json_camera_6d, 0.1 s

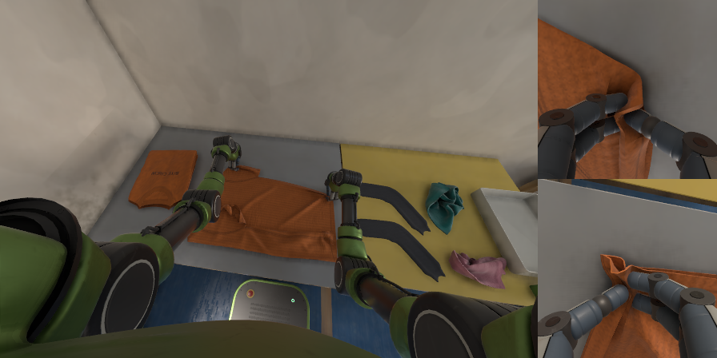R 302 84 952, 1 62 79, 11 78 -62, 0, tips 0 -8 141, 12 8 144, -12 10 145. L -182 -68 1055, -2 62 79, 32 -74 59, 0, tips 0 5 140, 12 -8 144, -12 -8 144. Base. Head 8 56. Camera 854, 0 -56 -83
{"right": {"position": [0.302, 0.084, 0.952], "rotation": [0.993, -0.095, 0.064, 0.114, 0.780, -0.615], "gripper": 0.000, "thumb": [0.000, -0.008, 0.141], "index": [0.012, 0.008, 0.144], "middle": [-0.012, 0.010, 0.145]}, "left": {"position": [-0.182, -0.068, 1.055], "rotation": [-0.949, -0.262, 0.177, 0.315, -0.743, 0.591], "gripper": 0.000, "thumb": [0.000, 0.005, 0.140], "index": [0.012, -0.008, 0.144], "middle": [-0.012, -0.008, 0.144]}, "base": [0.000, 0.000, 0.000], "head": [0.141, 0.978]}

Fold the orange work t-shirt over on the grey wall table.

{"right": {"position": [0.302, 0.087, 0.954], "rotation": [0.993, -0.094, 0.065, 0.114, 0.775, -0.622], "gripper": 0.000, "thumb": [0.000, 0.014, 0.129], "index": [0.012, -0.010, 0.135], "middle": [-0.012, -0.010, 0.135]}, "left": {"position": [-0.181, -0.065, 1.055], "rotation": [-0.949, -0.264, 0.173, 0.314, -0.736, 0.599], "gripper": 0.000, "thumb": [0.000, -0.013, 0.129], "index": [0.012, 0.009, 0.135], "middle": [-0.012, 0.009, 0.135]}, "base": [0.000, 0.000, 0.000], "head": [0.141, 0.978]}
